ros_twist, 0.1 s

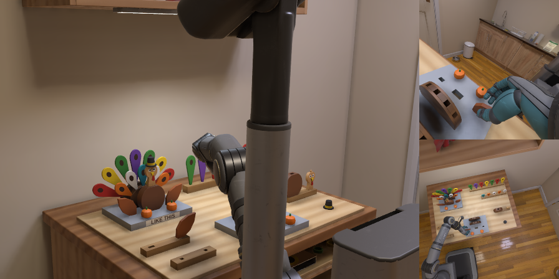R 438 -312 964, 14 -34 -93, -98 -17 -9, 21, tips 13 23 105, 18 57 105, 4 56 104. Base. Camera -455 576 1464, 75 -62 -23, -63 -77 2

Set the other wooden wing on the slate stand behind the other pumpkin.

twist: {linear: {x: -0.004, y: 0.019, z: 0.129}, angular: {x: 0.09, y: -0.02, z: 0.80}}
gripper: {position: 0.025}
thumb: {thumb_x: 0.000, thumb_y: 0.000, thumb_z: 0.000}
index: {index_x: -0.005, index_y: -0.010, index_z: 0.004}
middle: {middle_x: 0.000, middle_y: 0.000, middle_z: 0.000}
cmd_vel: {linear: {x: 0.000, y: 0.000}, angular: {z: 0.00}}
